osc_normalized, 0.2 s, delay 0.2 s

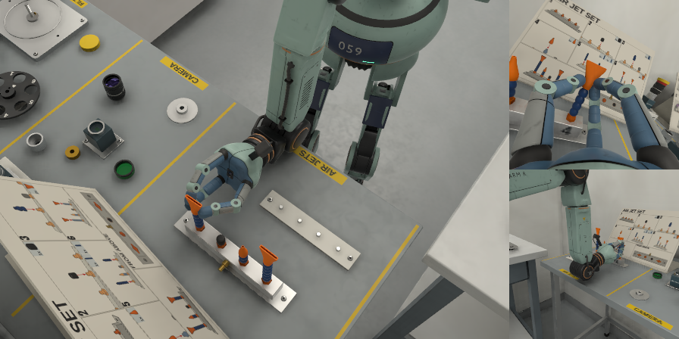R 622 -157 104, 92 -33 22, -32 -94 -5, 8, tips 0 -23 146, 8 3 147, -4 3 147. Camera 919 58 842, -46 -17 -87, -35 94 0

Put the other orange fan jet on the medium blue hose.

[0.000, 0.000, 0.000, 0.000, 0.000, 0.000, 0.73, 0.000, -0.029, -0.002, 0.007, 0.005, 0.001, -0.013, 0.006, 0.000]
